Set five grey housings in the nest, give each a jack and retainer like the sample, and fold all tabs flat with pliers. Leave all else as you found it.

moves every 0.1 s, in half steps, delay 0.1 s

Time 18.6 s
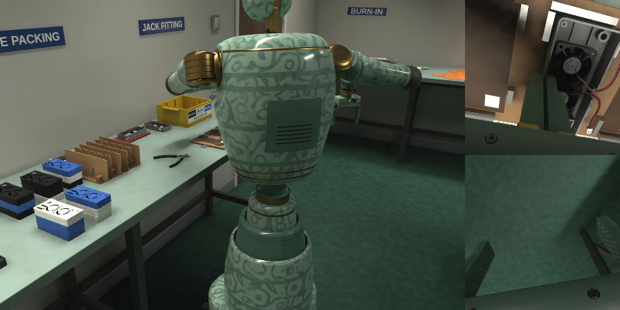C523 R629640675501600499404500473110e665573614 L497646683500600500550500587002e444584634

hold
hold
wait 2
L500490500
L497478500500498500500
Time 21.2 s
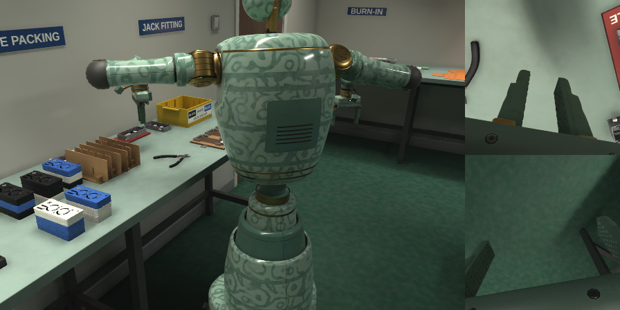C523 R629640675500600499404500473110e665573614 L406622626500600500458500591028e395560556

L396490430500468500500
L397494432498470501500
L396500433498470501500
L394504431498468501504e510494473
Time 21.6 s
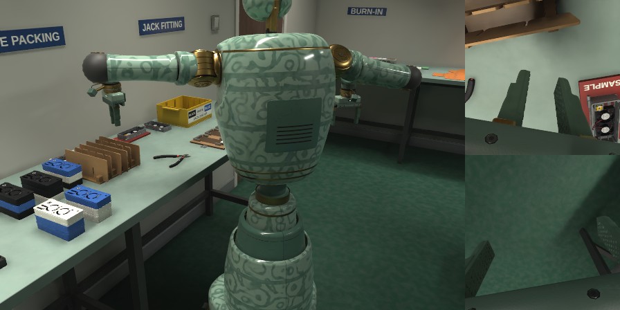C523 R629640675500600499404500473110e665573614 L383620611501600500438501579028e399553543

L396510430501468502500
L399514431501470502500
L401516434498470501500
L404518437498470501500
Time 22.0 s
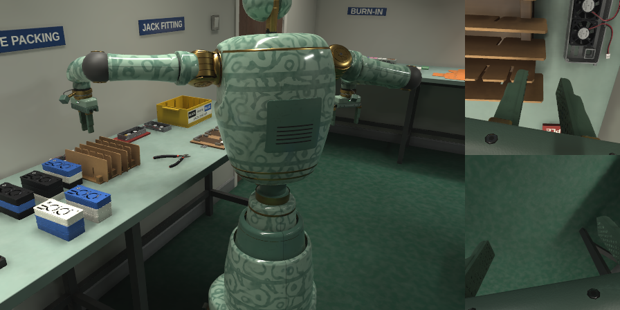C523 R629640675500600499404500473110e665573614 L361623597501600500422500562032e400551538

L424516452500478503500
L452510469500486503503
L476506485
hold
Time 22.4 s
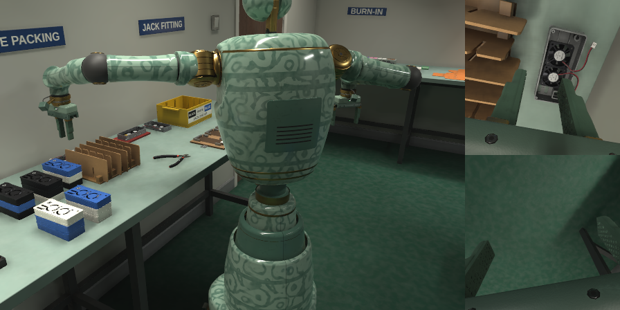C523 R629640675500600499404500473110e665573614 L346626588500600500413500550035e399553541

L500500500
hold
hold
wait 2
L504506505500498500496
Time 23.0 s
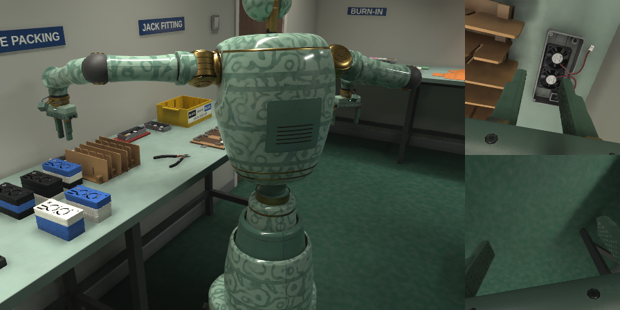C523 R629640675501600499404500473110e665573614 L346626588500600500413500550035e399553541

L506512511500498500487
L509520518
L511530522500500500481
L510542520
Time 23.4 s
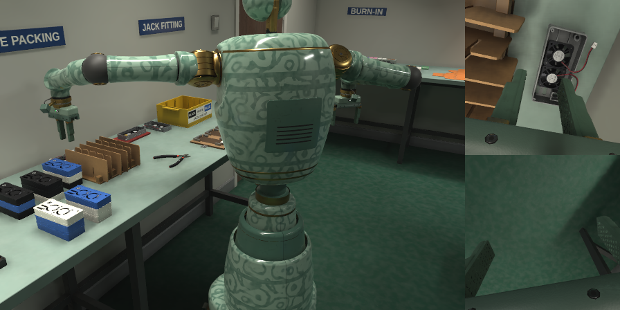C523 R629640675501600499404500473110e665573614 L347629590500600500413500549035e398554543

L509550516
L504556509
L502560503
L500552500
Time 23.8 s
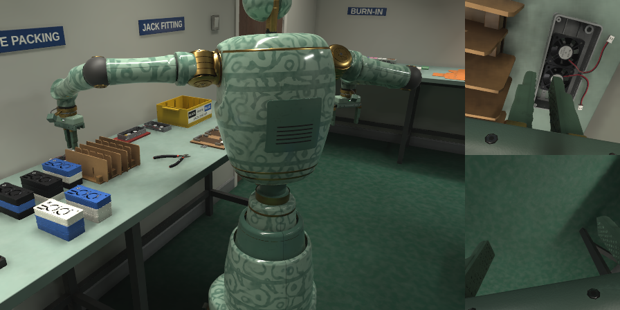C523 R629640675501600499404500473110e665573614 L349639593500600500413500549016e397557547

L500542500
L500526500
L500514500
L502506499
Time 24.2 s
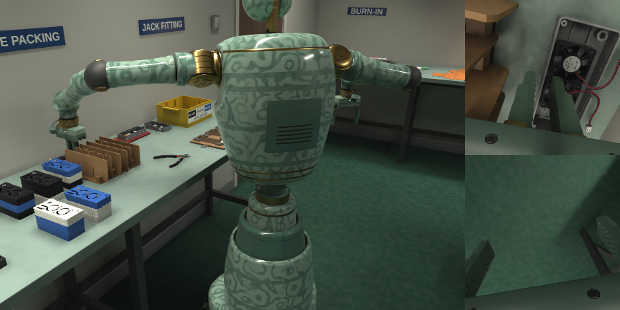C523 R629640675501600499404500473110e665573614 L349649594500600500413500549016e396560550

hold
hold
L499498498500500500484
hold
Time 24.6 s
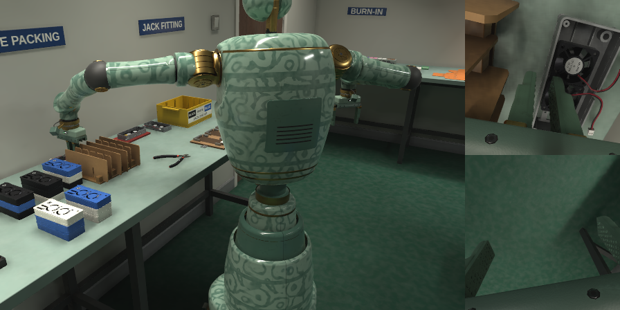C523 R629640675501600499404500473110e665573614 L349650594500600500413500549016e396560550

hold
hold
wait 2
L500486500
L500472500
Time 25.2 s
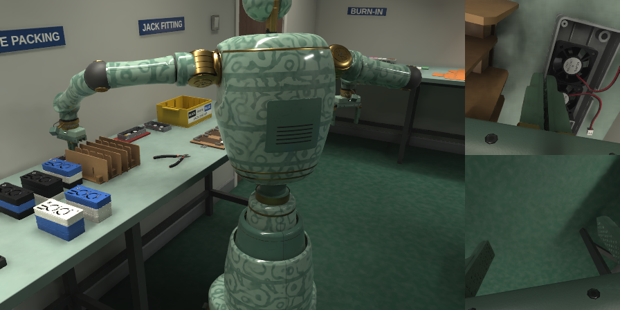C523 R629640675501600499404500473110e665573614 L349650593500600500413500549002e396560550

L500452500
L500436500
L500426500
L504428502
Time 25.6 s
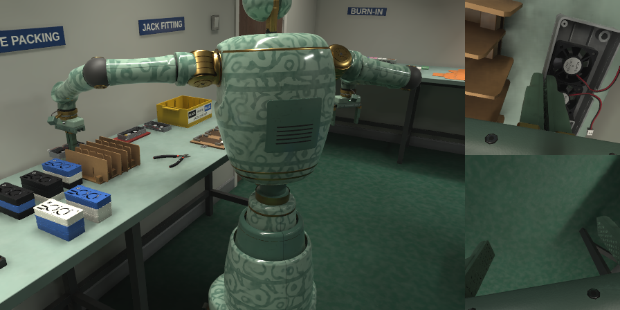C523 R629640675501600499404500473110e665573614 L349638594500600500413500549002e397557547

L514430505500504500500
L530436510500512500500e507488475
L561452525499522498500
L589468539499532498500
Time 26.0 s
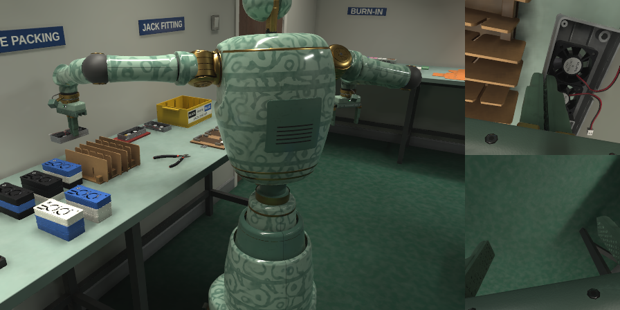C523 R629640675501600499404500473110e665573614 L354624595499600500416500554002e399553542

L605482544500538500500
L613492545502540499500
L613498545500540497500
L616500549500542497500
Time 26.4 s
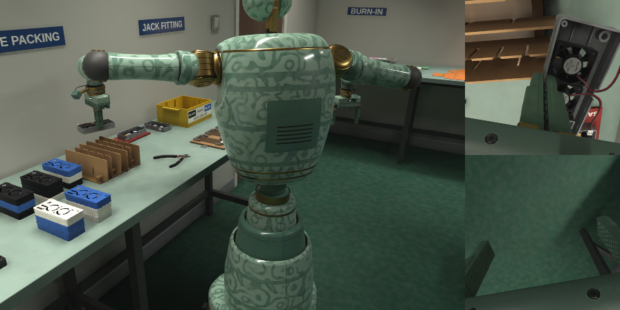C523 R629640675501600499404500473110e665573614 L376620604499600500434499576002e401550537

L617502550499542498500
L619504549499544498500
L615504547500542497500
L617506547500542497500
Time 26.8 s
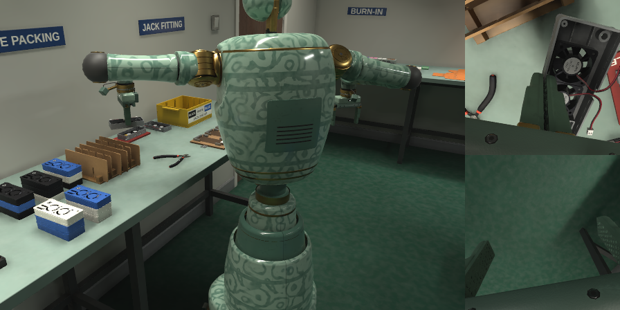C523 R629640675501600499404500473110e665573614 L398620613499600499458500591002e399552542

L615512547500540497500
L616516549500542497500
L615518547499540498500e489548593
L615518547500540500500e498546608
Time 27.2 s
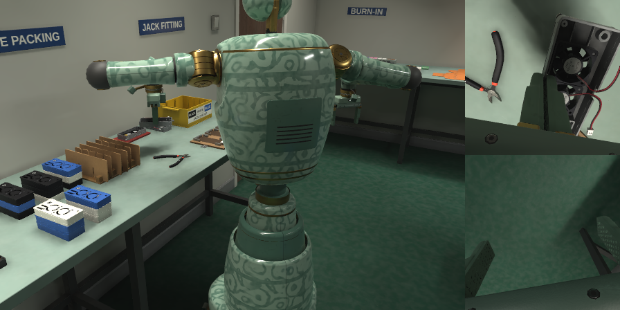C523 R629640675501600499404500473110e665573614 L426623624500600500492500600002e395561556

L613520545502540499500
L615524544500542497500
L613528545499540498500
L609530543500538500500
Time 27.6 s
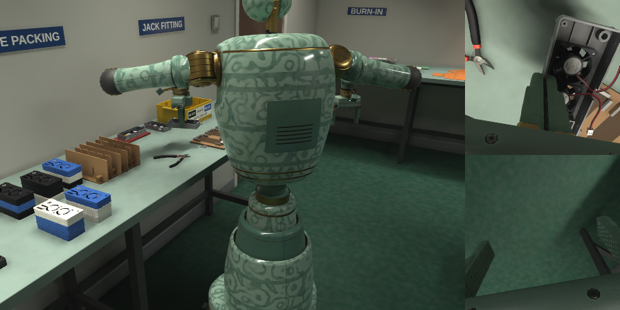C523 R629640675501600499404500473110e665574614 L450628634499600499523501597002e397571581

L603534541502538499500
L592536536502534499500
L563530525502522499500
L532520513502510499500
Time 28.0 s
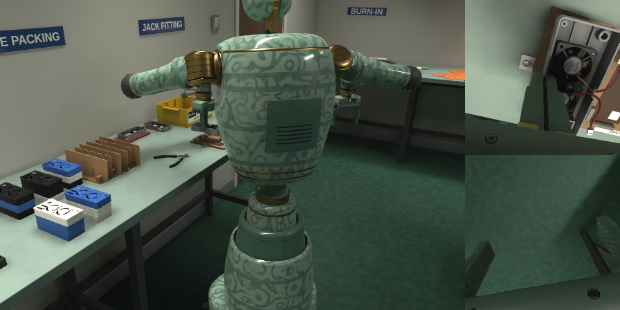C523 R629640675501600499404500473110e665574614 L471635642499600499547501588002e408580604

L511510504500504497500
hold
hold
L500508497
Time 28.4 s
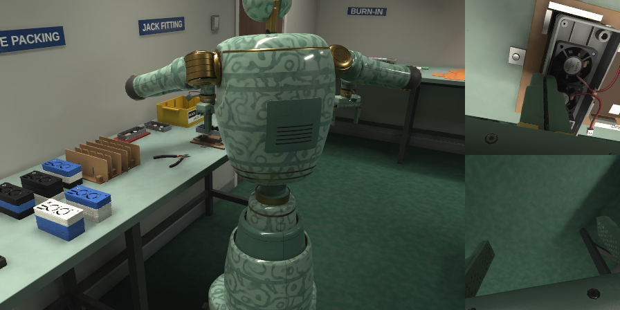C523 R629640675501600499404500473110e665574614 L474637643500600500550500587002e411582607

L500518497501500502500
L499526498
L499532498
L500530497
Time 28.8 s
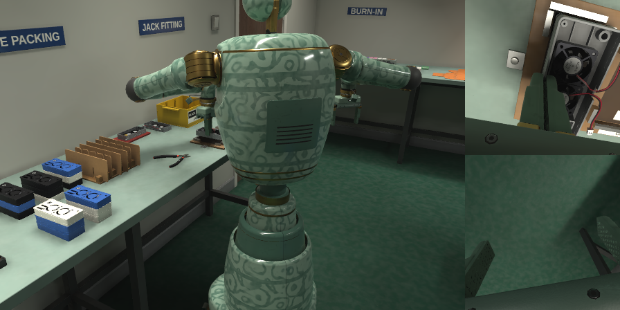C523 R629640675501600499404500473110e665574614 L474642643499600500550500587002e411584607

L500524497
L500516500
L500510500
hold
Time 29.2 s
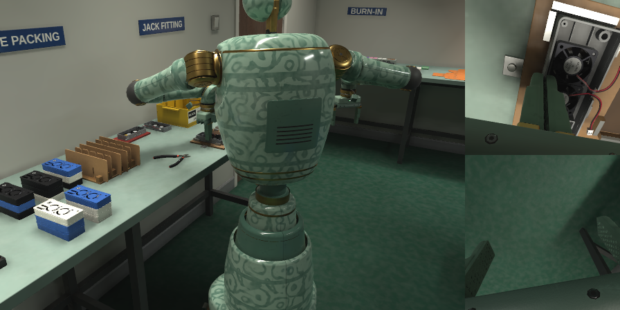C523 R629640675501600499404500473110e665574614 L474647643499600500550500587002e412587606

hold
L500500500500500500511
hold
hold
L500500497
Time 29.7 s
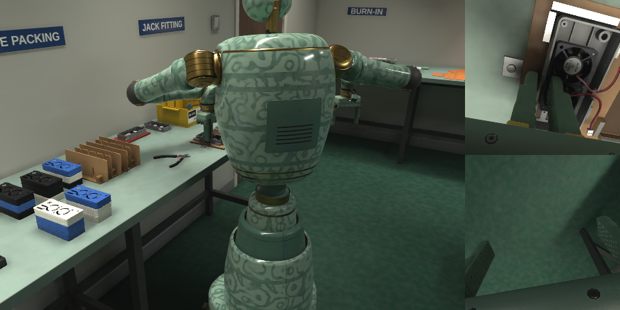C523 R629640675501600499404500473110e665574614 L474647643499600500550500587013e412587606

hold
hold
hold
L500490500
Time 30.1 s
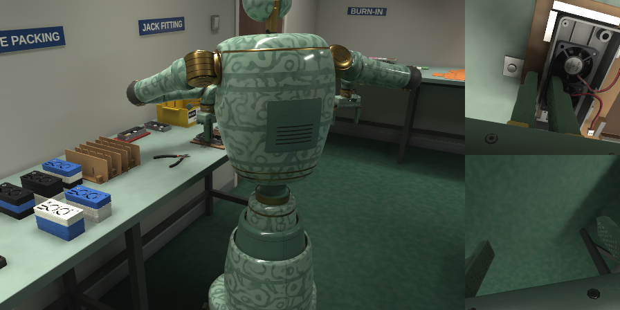C523 R629640675501600499404500473110e665574614 L474647642499600500550500587013e412587606

L498480501
L494466505500494500500
L485458514500486500507
L465458531500470500500
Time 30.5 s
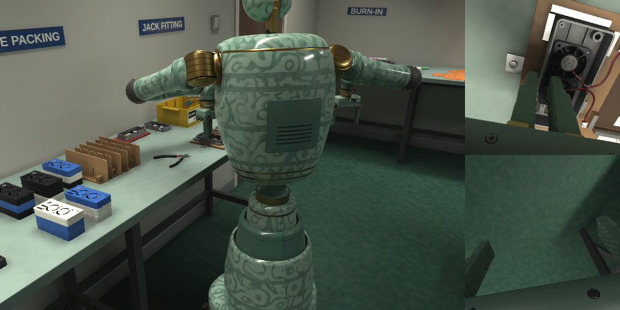C523 R629640675501600499404500473110e665574614 L473642643499600500547500588013e411585606

L446464548500454500511
L433472557500444500500
L429478562500438500506
L426482565500436500500
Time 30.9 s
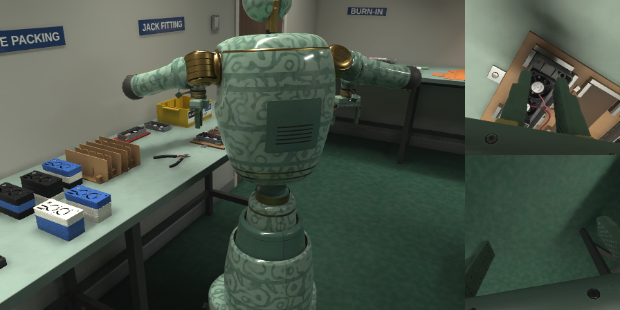C523 R629640675501600499404500473110e665574614 L461635654499600500514500599031e409581605

L426488565500436500506
L428490564500436500500
L428490564501436502506
L426492565501436502500
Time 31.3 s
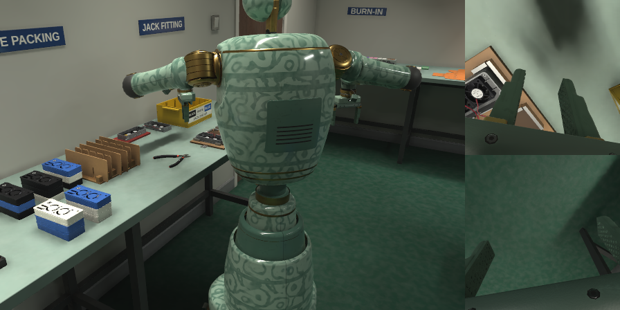C523 R629640675501600499404500473110e665574613 L446632669500600499466501594043e409580606

L428496564501438502505
L426502562501438502500
L433506557501442502500e522492533
L449508545501454502500e521492529
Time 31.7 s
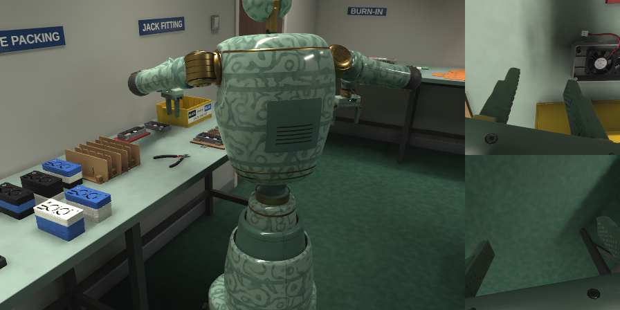C523 R629640675501600499404500473110e665574613 L430632683500600499427501568048e413579611

L467506532501470502500
L484504515501484502500
L494500505501494502503
hold
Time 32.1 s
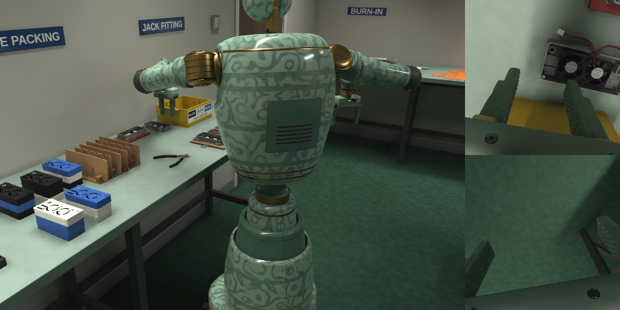C523 R629640675501600499404500473110e665573614 L424633689500600499415501552048e416578616

hold
L502500499
hold
hold
L500512500500502500489
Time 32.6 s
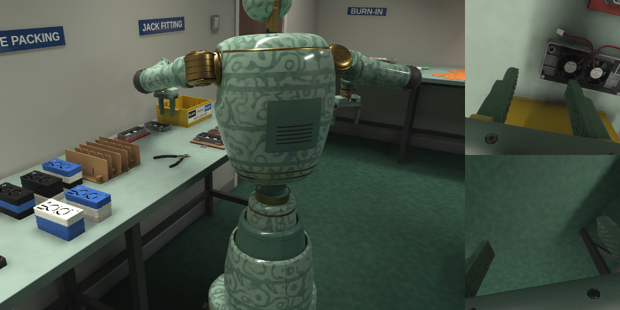C523 R629640675501600499404500473110e665573614 L424633689500600499415500552051e416578616

L501526502500502500471
L502544503
L504554505502500499496
L502552503
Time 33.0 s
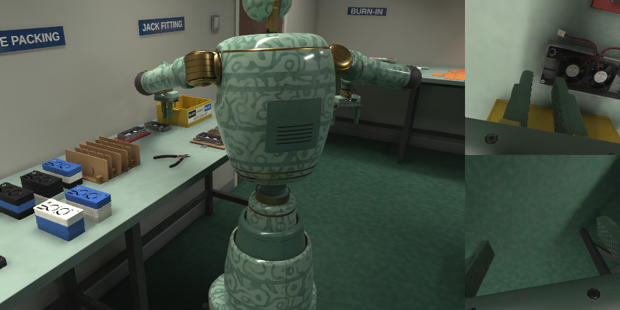C523 R629640675501600499404500473110e665573614 L424638689500600499415500553022e418581617

L501542502501502502500
L500526500
L499516498500500500500
hold
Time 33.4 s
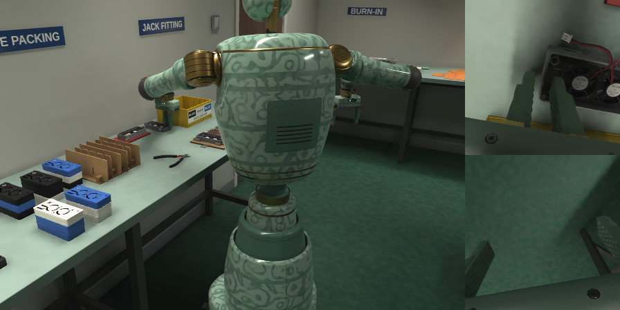C523 R629640675501600499404500473110e665573614 L425647690500600500416500553018e421585617

hold
L500498500500500500482
hold
hold
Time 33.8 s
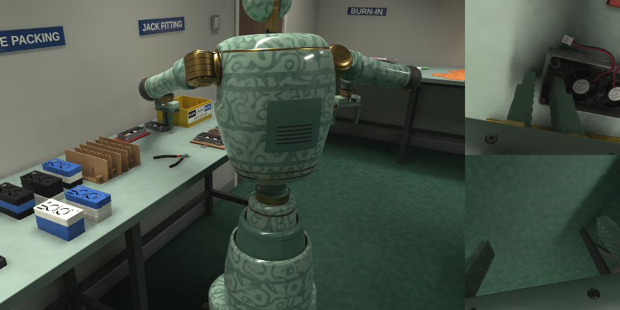C523 R629640675501600499404500473110e665573614 L424648690500600500415500553004e421586618

hold
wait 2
L500490500
L500478500
L502458499
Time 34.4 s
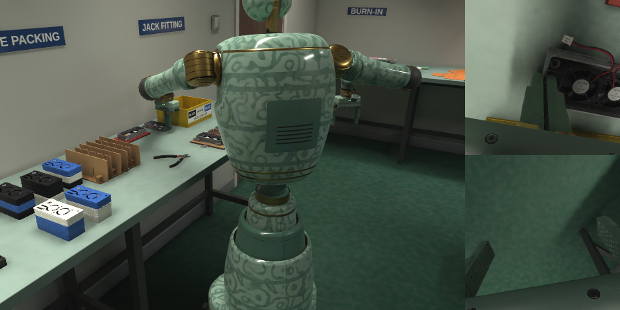C523 R629640675501600499404500473110e665573614 L424647690500600500415500553002e421585618

L502438499
L500414500
L503404500500506500500
L510416497500520500500
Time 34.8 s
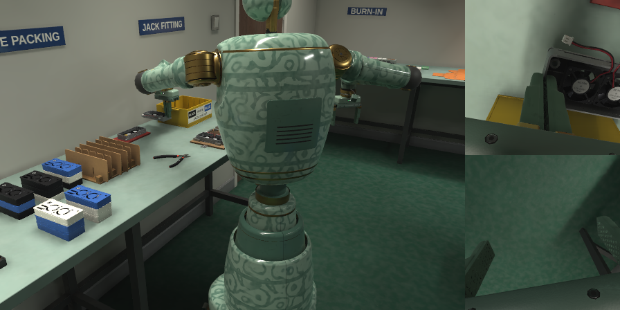C523 R629640675501600499404500473110e665573614 L425632690500600500416500554002e418579617

L521440495500534500500
L527464493500548500500
L533482491500560500500
L536492488500564500500
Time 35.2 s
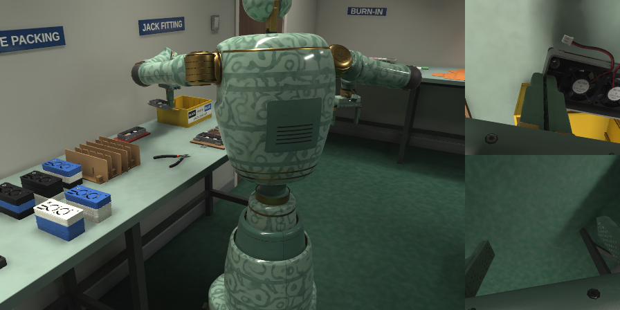C523 R629640675501600499404500473110e665573614 L429621688500600500435500576002e415571617

L537496490500564500500
L536496491500564500500
L536496491500564500500
L536498488500564500500
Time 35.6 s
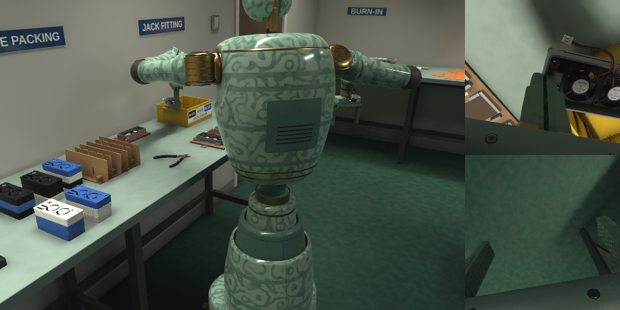C523 R629640675501600499404500473110e665573614 L437620686500600500478500598002e415569617

L536500488502566499500
L537498490502564499500
L537498490500564500500
L537498490500564500500
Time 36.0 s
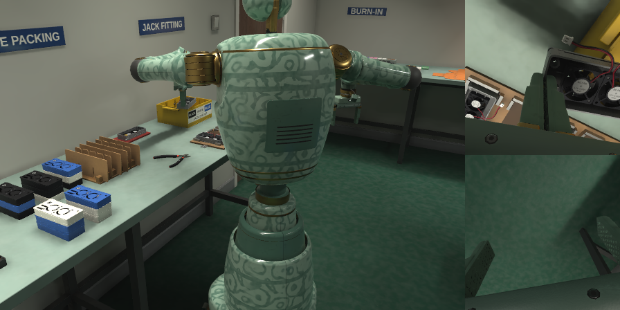C523 R629640675501600499404500473110e665573614 L445620684500600500527500596002e414568617

L536500488500564500500
L534498489500564500500
L537498490500564500500
L537500490502564499500
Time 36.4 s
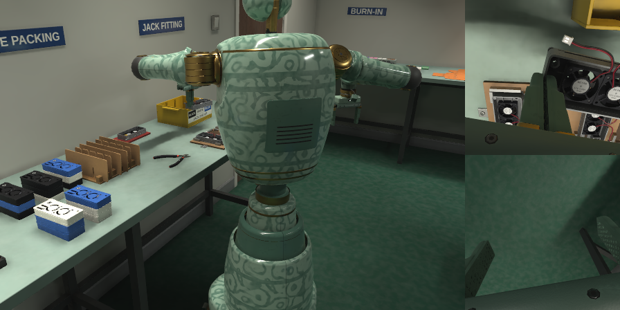C523 R629640675501600499404500473110e665573614 L453620681500600500569500572002e415566619

L537502490502564499500
L534508489500564500500
L534516489500564500500
L537522490502564499500
